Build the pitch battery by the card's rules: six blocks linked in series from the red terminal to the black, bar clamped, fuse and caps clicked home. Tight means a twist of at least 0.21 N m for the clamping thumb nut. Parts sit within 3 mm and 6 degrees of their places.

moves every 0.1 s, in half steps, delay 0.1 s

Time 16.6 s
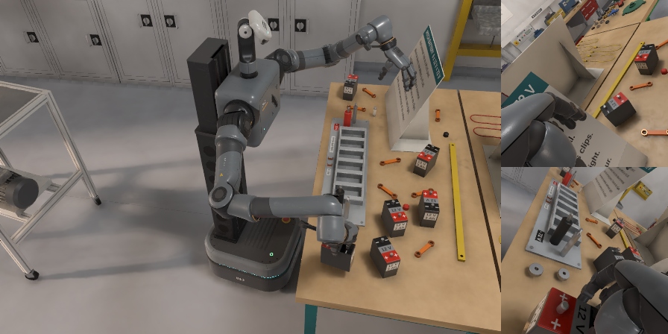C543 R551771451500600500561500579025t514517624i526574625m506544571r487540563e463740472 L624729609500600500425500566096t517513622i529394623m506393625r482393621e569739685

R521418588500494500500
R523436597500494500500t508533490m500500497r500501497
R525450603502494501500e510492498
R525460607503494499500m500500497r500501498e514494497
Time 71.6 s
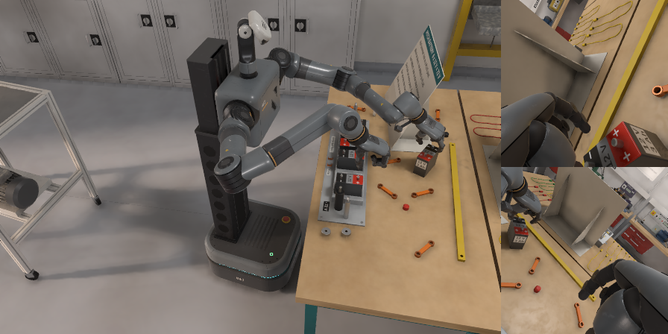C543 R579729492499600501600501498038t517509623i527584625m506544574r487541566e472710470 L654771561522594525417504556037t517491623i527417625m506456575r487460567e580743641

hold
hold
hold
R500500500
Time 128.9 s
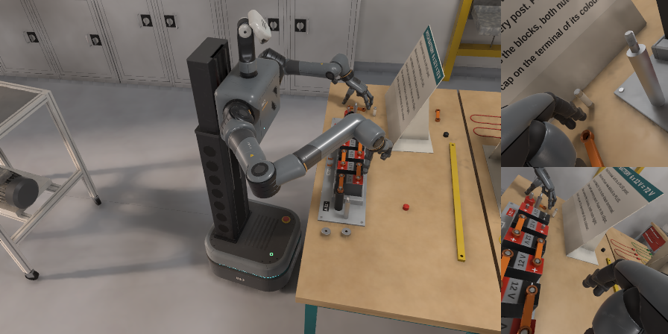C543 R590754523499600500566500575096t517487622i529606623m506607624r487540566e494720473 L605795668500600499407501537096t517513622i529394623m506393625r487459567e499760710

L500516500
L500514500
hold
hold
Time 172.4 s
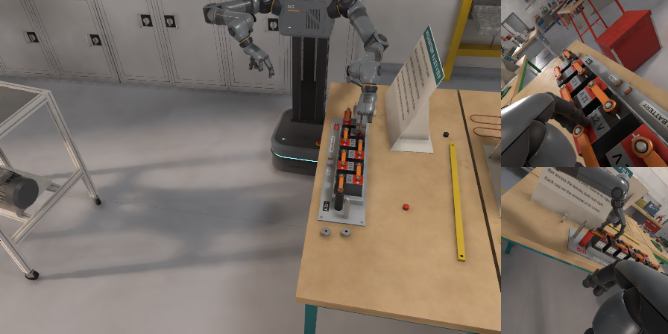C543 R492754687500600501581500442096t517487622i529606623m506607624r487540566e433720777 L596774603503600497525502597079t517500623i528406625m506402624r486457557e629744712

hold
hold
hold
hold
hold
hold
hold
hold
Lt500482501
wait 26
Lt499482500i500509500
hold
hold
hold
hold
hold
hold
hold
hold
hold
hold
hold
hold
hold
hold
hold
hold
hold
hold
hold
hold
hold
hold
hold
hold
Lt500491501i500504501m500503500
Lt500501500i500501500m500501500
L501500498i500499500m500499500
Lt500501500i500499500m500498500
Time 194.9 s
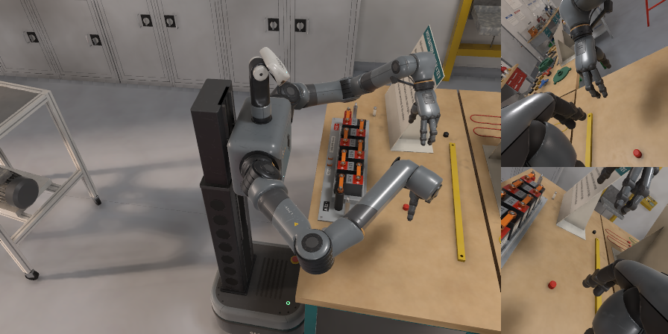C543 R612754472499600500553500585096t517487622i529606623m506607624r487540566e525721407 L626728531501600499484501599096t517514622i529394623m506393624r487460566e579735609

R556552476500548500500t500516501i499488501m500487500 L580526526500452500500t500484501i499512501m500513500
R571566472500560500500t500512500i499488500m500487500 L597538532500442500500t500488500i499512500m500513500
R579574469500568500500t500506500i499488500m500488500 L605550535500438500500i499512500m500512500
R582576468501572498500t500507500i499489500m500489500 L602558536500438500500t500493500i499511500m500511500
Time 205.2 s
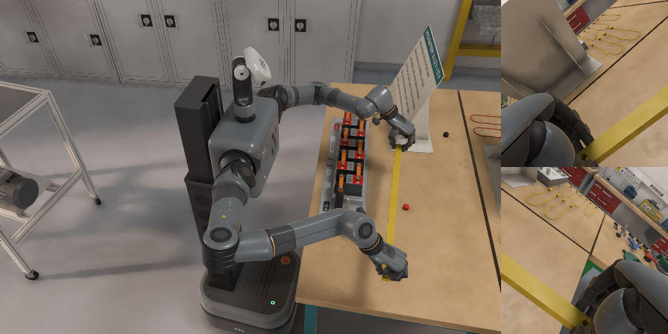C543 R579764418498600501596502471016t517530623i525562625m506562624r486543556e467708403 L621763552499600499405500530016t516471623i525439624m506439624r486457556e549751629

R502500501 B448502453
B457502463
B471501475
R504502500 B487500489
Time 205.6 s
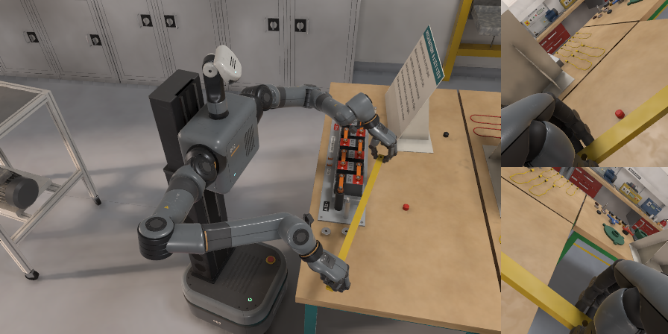C543 R536763411499600501590501456016t517530623i525562625m506562624r486543556e427708412 L599762536500600499411500545016t516471623i525439624m506439624r486457556e542751624

R510504498 L508504501
hold
L504502502
R495496502500500500500
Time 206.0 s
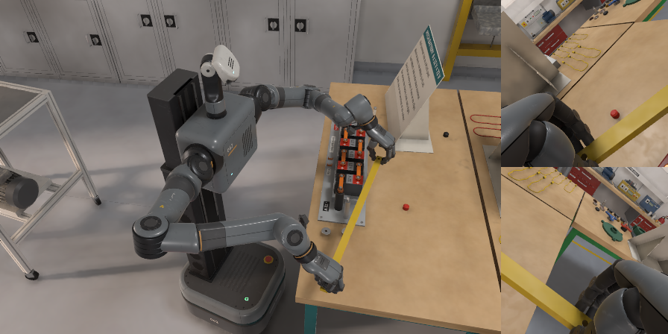C543 R535764410499600501590501456016t517530623i525562625m506562624r486543556e422708414 L599763536499600499411500545016t516471623i525439624m506439624r486457556e540751624

hold
R498498499
hold
hold
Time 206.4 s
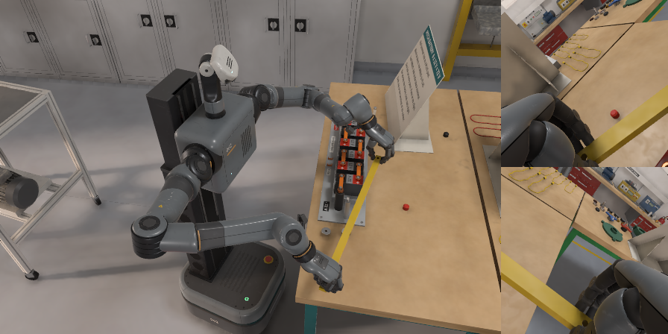C543 R535764411499600501590501456016t517530623i525562625m506562624r486543556e422708414 L598763536500600499411500545016t516471623i525439624m506439624r486457556e541751624

hold
R496478500 L497478501
R498458505501500498500 L500456504
R505438519 L501438522501498498500
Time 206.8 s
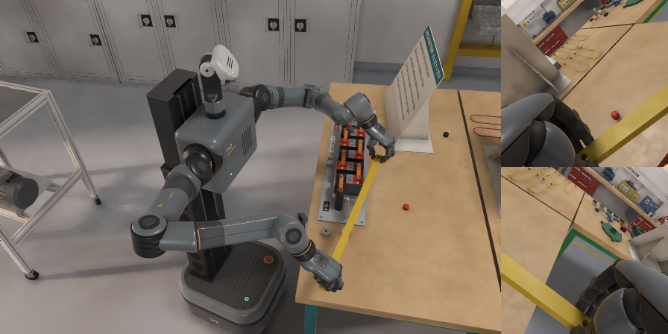C543 R534761411499600501590501456016t517530623i525562625m506562624r486543556e422708414 L598760536500600499411500545016t516471623i525439624m506439624r486457556e541750624

R512430538500498500500 L500430546500496500500
R519434561500494500500 L498436574500494500500
R525448578500494500500 L499450593500494500500
R529462589500494500500 L498464604500494500500
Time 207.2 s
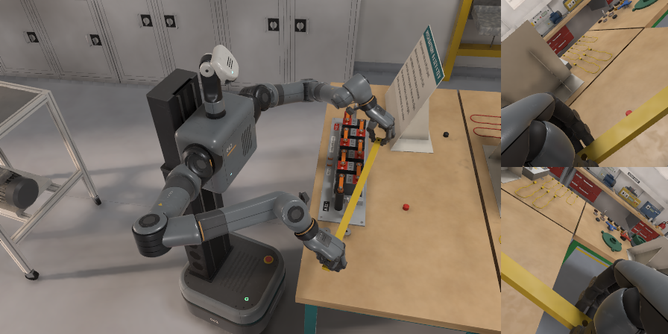C543 R537749418500600501591501458016t517530623i525562625m506562624r486543556e424706414 L598748544500600499410501543016t516471623i525439624m506439624r486457556e541745627

R532474591500492500500 L499474607500492500500
R532484592500492500500t505531488m500483491 L499486607502492501500
R532492592500494500500e574520495 L497492608502492501500
R531498594500492500500e574514500 L498498610502492501500
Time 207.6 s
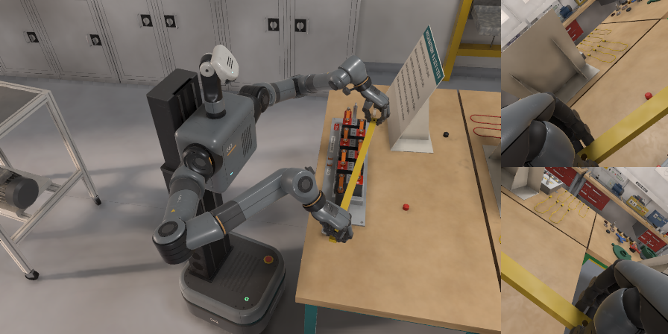C543 R543743437500600501593501463016t517530623i525562625m506562624r486543556e437711411 L598742567501600499408501538016t516471623i525439624m506439624r486457556e530746637

R530502596500492500500 L498504610502492501500
R531506594500494500500 L498508608502492501500
R533510593500494500500 L497512608502492501500
R533516593500492500500 L497516606502492501500
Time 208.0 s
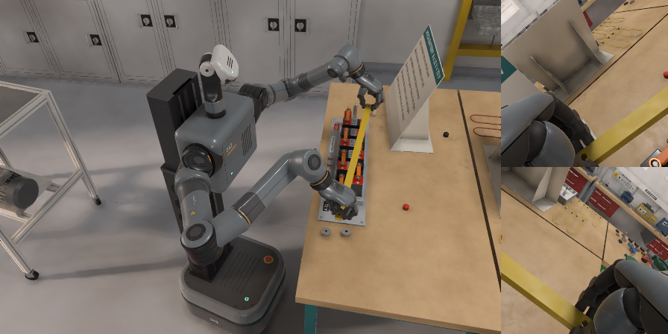C543 R551744460499600501595501468016t517529623i525562625m506562624r486543556e454715412 L598743592501600499406502533016t516471623i525439624m506439624r486457556e519753641

R531520594501492498500 L497522606502492501500
R530524592501494498500 L496526603502492501500
R529530589500494500500e574512536 L497530601500494500500t506469487i499516494m500517491
R530536587500492500500e567512540 L499536598500494500500
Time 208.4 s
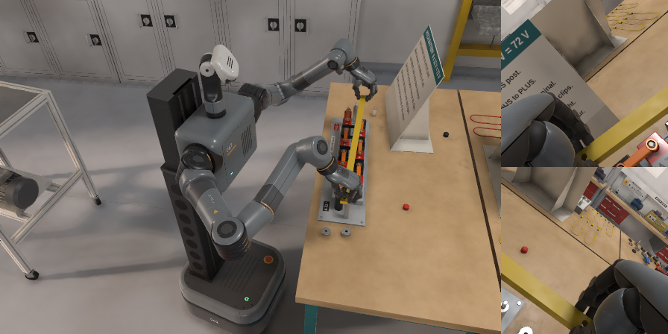C543 R557748478499600501596501473016t517529623i525562625m506562624r486543556e472720418 L597747612501600499404501528016t516471623i525439624m506439624r486457556e510759643

R529544584501494498500e565516541 L498544595502492501500
R525556577501494498500 L495556585502492501500e464520497
R520564563e541534535 L497564571502494501500
R512562542501498498500e527534527 L497560547502496501500
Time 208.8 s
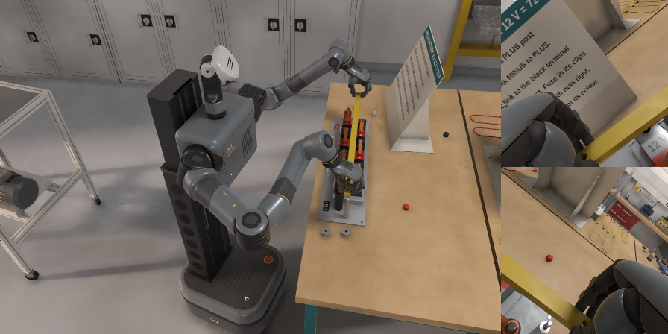C543 R564759498499600500598501479016t517529623i525562625m506562624r486543556e486723427 L597759634501600499403501523015t517472623i525439624m506439624r486457556e502764643

R506558522500498500500 L496554524
R502532505 L499530508
hold
hold
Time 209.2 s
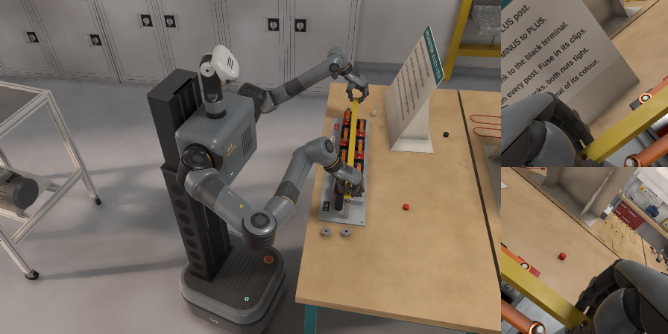C543 R565769502499600500598501480016t517529623i525562625m506561624r486543556e490728431 L597768639501600499402501522015t517472623i525439624m506439624r486457556e497767641

Lt504469488
R501500498
R503502497 L502502501
R503506497 L503506499
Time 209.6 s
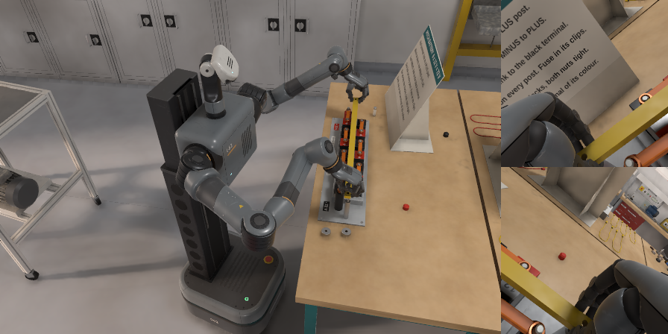C543 R565769502499600500598501480016t517529623i525562625m506562624r486543556e489728431 L597768639501600499402501522016t516472623i525439624m506439624r486457556e497767641

R502508496 L503508499
R501510498 L501508498
R501512498 L500508500
R498512499 L500510500
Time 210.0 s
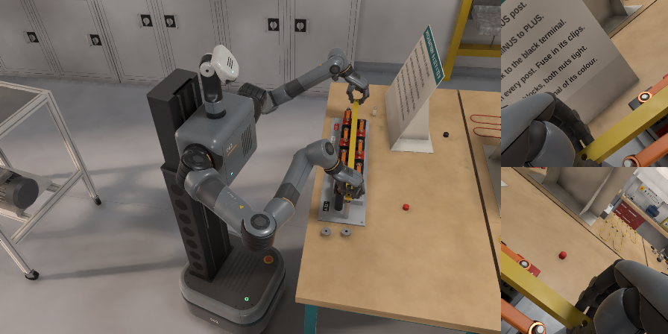C543 R566771502499600500598501480016t517529624i525562625m506562624r486543556e489729431 L598770639501600499402501522016t516472623i525439624m506439624r486457556e497768641

R498510499 L500510500
R498510499 L499510502
R500510500 L499510502
R501510498 L498510499
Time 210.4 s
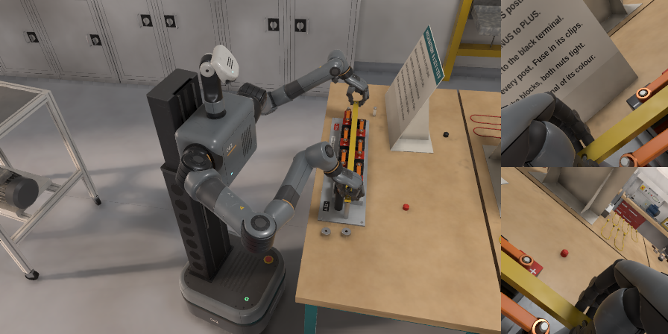C543 R566773502499600500598501480016t517529624i525562625m506561624r486543556e489731431 L598772639501600499402501522016t516472623i525440624m506439624r486457556e496768641

R499510497 L498508499
R498510499 L500508500
R498506499
hold
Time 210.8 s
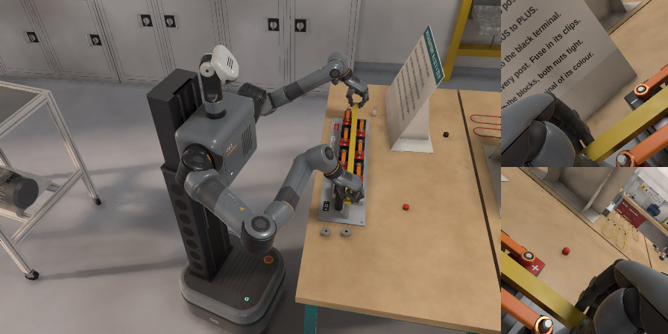C543 R566776502499600500598501480016t517529624i525562625m506561624r486543556e489732431 L598775639501600499402501522016t516472623i525440624m506439624r486457556e496769640

hold
Rt502516495i499492497m500491496 Lt502483495i499508497m500509496
R499498497t499500500i500499500m500499500 Lt500499500i500501500m500501500
Rt500499500i500501500m500501500 L498498499t500501500i500499500m500499500
R499496497t500499500i500502500m500501500 Lt500501500i500498500m500498500
Rt500499500i500502500m500502500 L500496500t500501500i500498500m500498500
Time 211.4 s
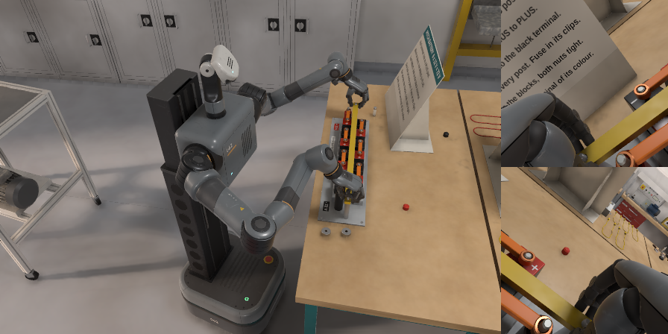C543 R566776502499600500598501480019t517527624i525563625m506563625r486543556e489732431 L598775639501600499402501522019t516474624i525438624m506438625r486457556e496769640

R500494500t500498500i500503500m500502500 L500492500t500502500i500497500m500498500
R500480500t500493500i501508500m500508500r500499504 L499476497t500507499i501492500m500491500r500501504
R499466497500502500500t500489500i501512500m500513500r500497506 L502460490t500511499i501486500m500486500r500501505
R496468479500514500500t500486500i501516500m500517500r500497507 L511448465t500511500i501485500m500485500r500501505
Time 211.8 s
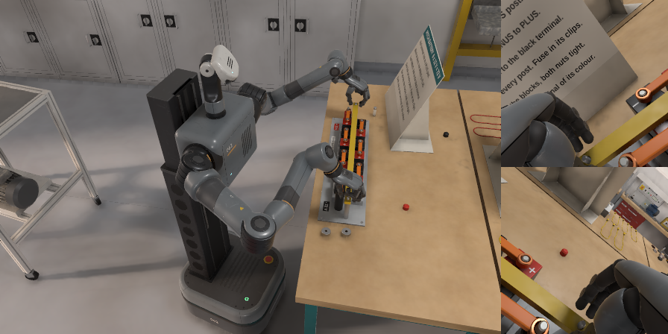C543 R566773501500600500598500479030t517522624i526569625m506569625r487542559e489731431 L598771638501600499402501522030t516479623i525432624m506431625r487458559e496769641

R492484457500528500500t500488500i501513500m500514500r500499505 L520444434r500501505
R490518437502540501500r500500504e482504486 L527446407r500501505
R491550431500546500500e481516488 L531450394r500501504
R493578442500538500500r500500502e482532492 L534456388
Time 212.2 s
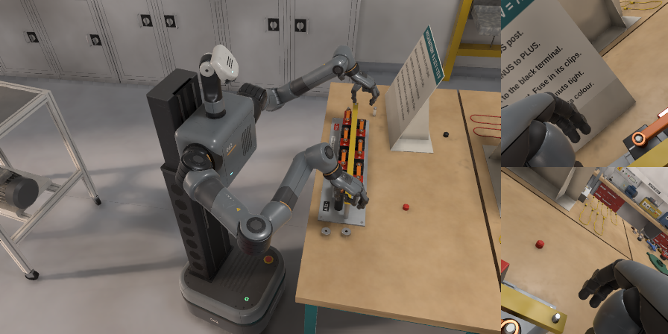C543 R564771494500600501592501462058t517510624i527584625m506584625r487540565e487730429 L601761626501600500402501522052t516488624i527419624m506419625r487459564e504764641

R493590462500526500500e486540498 L534460388498500499500
R495580481500514500500e490534502 L534464388
R499562493 L534468386
R499534497 L535474384
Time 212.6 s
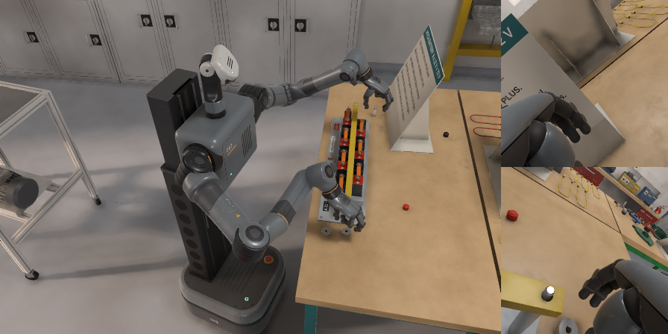C543 R563788485500600501582501443060t517508624i527585625m506585625r487540567e483737428 L608752602500600500402500522052t516488624i527419624m506419625r487460566e518758639

L536480383
L536490383
L534500388
L524518415
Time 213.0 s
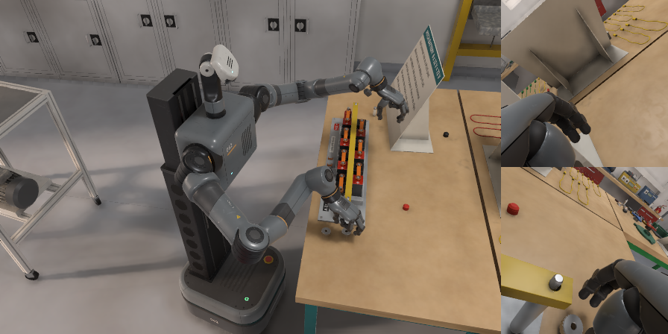C543 R563792484500600501582501443060t517508624i527585625m506585625r487540567e483739428 L616748577500600500402500521052t516488624i527419624m506419625r487460566e534750632

L515530445
L507524475
L503510493
hold
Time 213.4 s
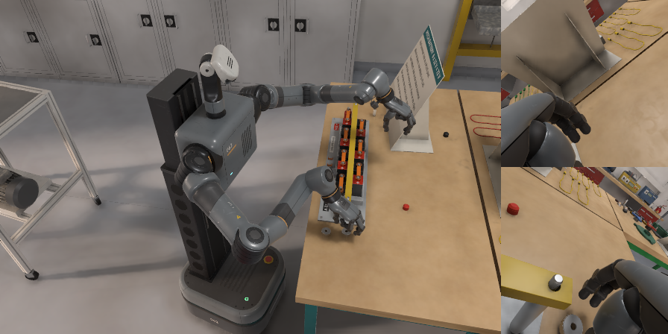C543 R563792484500600501582501443060t517508624i527585625m506585625r487540567e483739428 L619752564500600500402500521052t516488624i527419624m506419625r487460566e539750626

hold
R501506498499502502500t500502500i500498500m500497500
R500512496t500504500i500496500m500495500
R499518497i500495500m500495500
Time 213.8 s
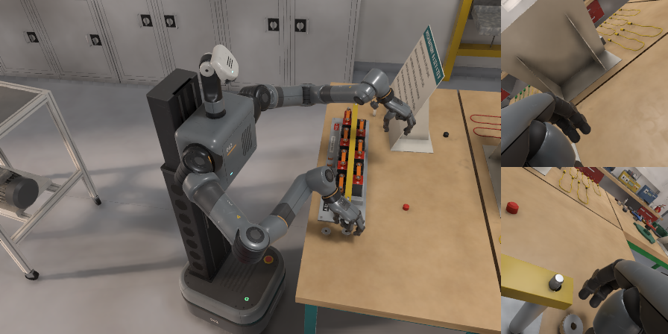C543 R563793484499600501582501443059t517509624i527584625m506585625r487540567e483739428 L620753564501600499402501522052t516488624i527419624m506419625r487460566e539750626

R499520497t500504500i500495500m500495500
R501520498t500504500i500495500m500495500
R501520498t500504500i500495500m500495500
R500518500t500504500i500495500m500495500
